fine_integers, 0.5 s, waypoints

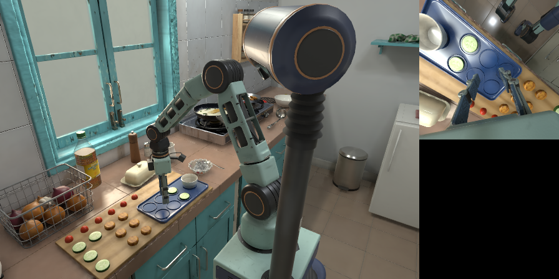R 470 -24 78, -1 0 -100, -80 60 0, 55. Base. Camera -209 618 750, 52 -74 -42, -82 -58 0
47004,-2409,7846,14052,-28029,3,5474,0,0,0

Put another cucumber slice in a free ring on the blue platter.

52820,15429,7036,14058,-28045,-43,5471,-3,-10,0
